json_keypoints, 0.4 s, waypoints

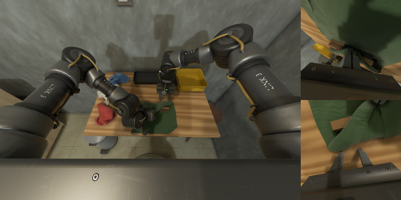R 538 -95 23, -14 0 -99, 2 100 0, 46. L 429 -14 37, 58 -44 -69, 29 90 -33, 2. Base. Head 0 55. Camera 122 -1 604, 57 0 -82, 0 -100 0
{"right": {"points": [554.6, -95.5, 141.4, 537.5, -128.1, 22.5, 538.5, -62.1, 22.6]}, "left": {"points": [359.9, 38.9, 119.7, 432.4, -3.7, 33.4, 426.1, -23.6, 40.7]}, "base": [0.0, 0.0, 0.000], "head": [0.001, 0.961]}

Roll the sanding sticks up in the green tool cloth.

{"right": {"points": [551.2, -95.0, 140.0, 535.1, -129.1, 21.0, 536.2, -60.1, 21.1]}, "left": {"points": [359.9, 39.2, 119.7, 432.5, -2.9, 33.2, 425.8, -23.9, 40.9]}}
